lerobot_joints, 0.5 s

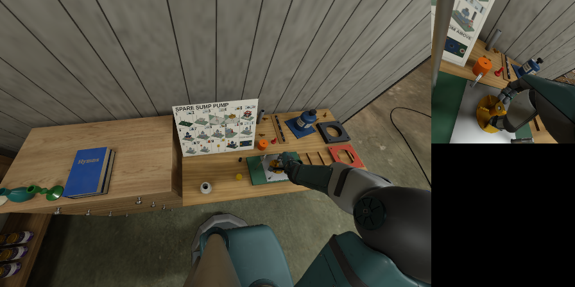R joints -59 36 121 -15 1, 310 453 917, 0 1 -100, 52 86 1, 38, tips 15 19 124, 24 73 125, 7 72 125. Torso joints 703. Base. Head 83 62. Camera -52 237 1635, 6 47 -88, 99 -12 0
{"j1.pos": -59.4, "j2.pos": 36.3, "j3.pos": 121.2, "j4.pos": -15.3, "j5.pos": 0.6, "grip.pos": 40, "thumb_x.pos": 15.1, "thumb_y.pos": 19.5, "thumb_z.pos": 124.2, "index_x.pos": 24.0, "index_y.pos": 72.7, "index_z.pos": 125.2, "middle_x.pos": 6.8, "middle_y.pos": 72.1, "middle_z.pos": 125.0, "t1.pos": 702.7, "forward.pos": 0.0, "left.pos": 0.0, "turn_left.pos": 0.0, "pan.pos": 83.1, "tilt.pos": 61.9}

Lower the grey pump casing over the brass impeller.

{"j1.pos": -60.7, "j2.pos": 31.6, "j3.pos": 120.7, "j4.pos": -9.6, "j5.pos": 0.8, "grip.pos": 38, "thumb_x.pos": 15.2, "thumb_y.pos": 21.0, "thumb_z.pos": 124.2, "index_x.pos": 23.8, "index_y.pos": 72.6, "index_z.pos": 125.7, "middle_x.pos": 6.7, "middle_y.pos": 73.3, "middle_z.pos": 125.1, "t1.pos": 702.8, "forward.pos": 0.1, "left.pos": 0.0, "turn_left.pos": 0.0, "pan.pos": 83.1, "tilt.pos": 61.9}
